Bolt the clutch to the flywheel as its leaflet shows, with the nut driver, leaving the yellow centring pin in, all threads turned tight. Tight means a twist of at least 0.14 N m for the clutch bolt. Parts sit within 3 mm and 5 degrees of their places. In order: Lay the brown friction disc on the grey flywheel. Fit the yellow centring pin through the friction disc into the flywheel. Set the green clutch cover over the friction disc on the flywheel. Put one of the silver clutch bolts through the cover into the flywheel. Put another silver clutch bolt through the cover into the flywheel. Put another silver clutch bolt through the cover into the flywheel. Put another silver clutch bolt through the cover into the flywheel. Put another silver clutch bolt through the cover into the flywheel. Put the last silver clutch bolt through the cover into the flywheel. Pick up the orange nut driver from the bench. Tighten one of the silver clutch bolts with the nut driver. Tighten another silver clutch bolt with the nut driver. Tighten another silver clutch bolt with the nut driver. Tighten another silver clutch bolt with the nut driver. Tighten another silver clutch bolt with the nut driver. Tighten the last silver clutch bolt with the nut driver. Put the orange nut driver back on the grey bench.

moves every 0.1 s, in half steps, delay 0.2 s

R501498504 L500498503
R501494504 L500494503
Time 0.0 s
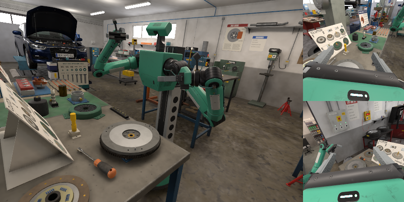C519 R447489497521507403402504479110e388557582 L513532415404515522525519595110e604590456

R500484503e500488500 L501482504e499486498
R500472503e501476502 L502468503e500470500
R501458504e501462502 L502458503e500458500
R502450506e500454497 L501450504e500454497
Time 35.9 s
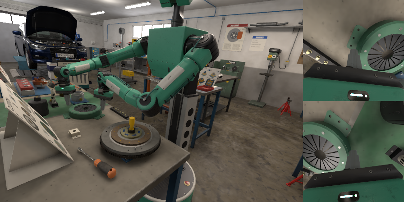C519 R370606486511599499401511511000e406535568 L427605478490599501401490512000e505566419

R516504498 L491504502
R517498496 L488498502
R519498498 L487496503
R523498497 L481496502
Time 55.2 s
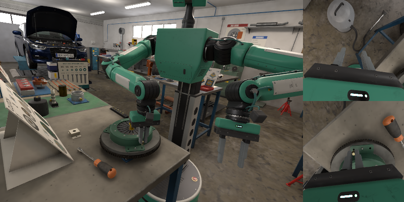C519 R499593380501600500406500467009e449532459 L565578340491594467404500527046e659508379

R497498503
hold
hold
R500498504
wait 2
R500512504
R499524507
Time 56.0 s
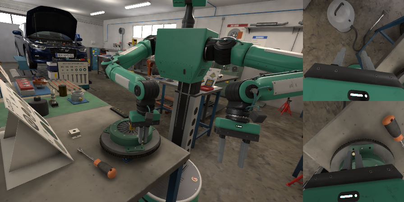C519 R499593381501600500406500467009e449532459 L565578340491594467404500527046e659508379

R501522506
R500510504
R500506504
R498510505
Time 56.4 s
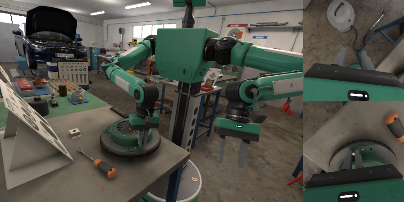C519 R499597381500600500406500467009e449534460 L565577340491594467404500527046e659508379

R498512505
R500516504
R500518504
R498518505500504500500
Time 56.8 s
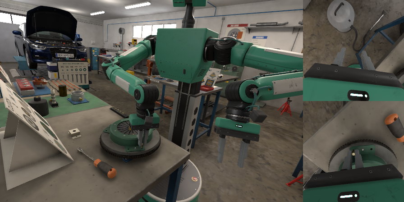C519 R499598381500600499406500466009e449534460 L565577340491594467404500527046e659508379

R498514505500526500500
R498512505500550500500
R500512504502560499500
R501512506502562499500
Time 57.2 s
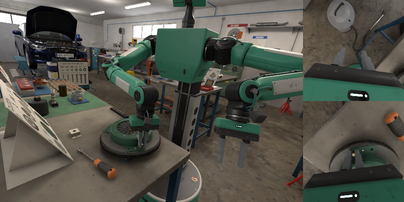C519 R498598381500600499401500485009e450535460 L565578340491594467404500527046e659508379

R501512506500564500500
R501512506500558500500
R503512505502536499500
R503510507
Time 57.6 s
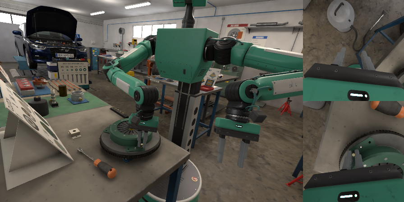C519 R498599381499600499403500525009e451538461 L565578340491594467404500527046e659508379

R503504505
R503498505
R503496505499500498500
hold
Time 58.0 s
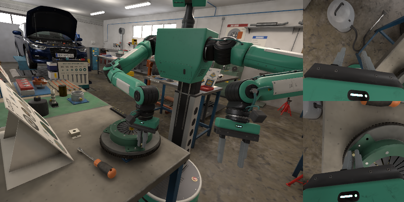C519 R498599381499600500406500535009e451538461 L565578339491594467404500527046e659508379

hold
hold
R499494503
R499490503
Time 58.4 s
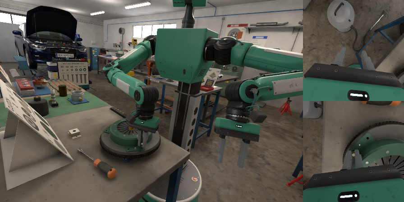C519 R498598382500600499406500535009e451538461 L565577340491594467404500527046e659508379

hold
hold
hold
R501490502
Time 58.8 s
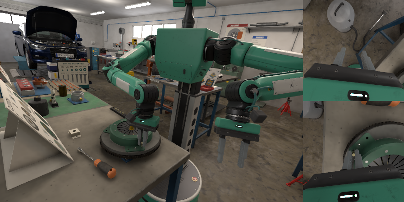C519 R498597381500600499406500535009e450538461 L565577339491594467404500527046e659508379

R502484504500498500500
R500486504500486500500
R499494503500470500500
R499498503500464500500
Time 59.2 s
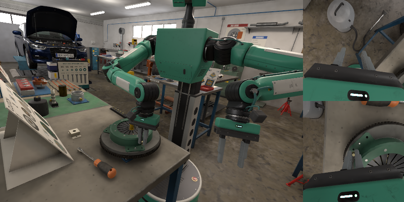C519 R498595382500600499404500528009e450536461 L565578340491594467404500527046e659508379

R499498503500464500500
R499498503500464500500
R501498502500462500500
R501498502500462500500e504500498
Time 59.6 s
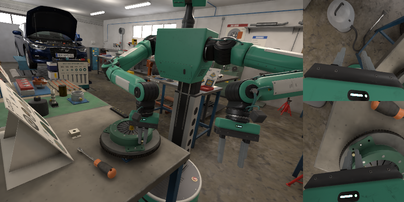C519 R498595381500600500400500504009e449534460 L565578339491594467404500527046e659508379

R501498502500464500500
R500498504500464500500
R500498504500466500500
R499498503500480500500
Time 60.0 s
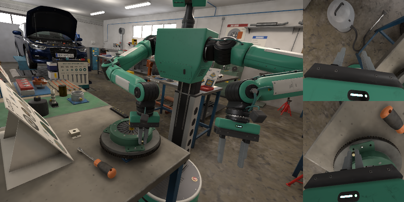C519 R498595381500600500403500475009e449534460 L565578339491594467404500527046e659508379

R499500503
hold
hold
hold
